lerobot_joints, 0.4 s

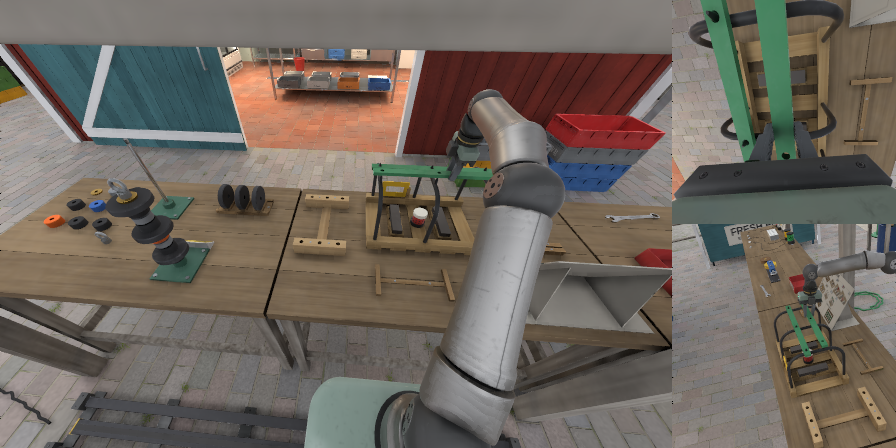R joints 23 47 19 48 -13 78 -99, 710 -175 1114, 14 0 -99, -99 1 -14, 28. Torso joints 541. Base. Camera 13 157 1554, 70 6 -72, 8 -100 0
{"j1.pos": 23.4, "j2.pos": 47.3, "j3.pos": 19.3, "j4.pos": 48.5, "j5.pos": -12.8, "j6.pos": 78.2, "j7.pos": -98.8, "grip.pos": 26, "t1.pos": 541.3, "forward.pos": 0.0, "left.pos": 0.0, "turn_left.pos": 0.0}

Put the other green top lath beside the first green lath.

{"j1.pos": 24.0, "j2.pos": 46.9, "j3.pos": 19.7, "j4.pos": 49.8, "j5.pos": -12.3, "j6.pos": 77.1, "j7.pos": -99.4, "grip.pos": 0, "t1.pos": 541.3, "forward.pos": 0.0, "left.pos": -0.1, "turn_left.pos": 0.0}
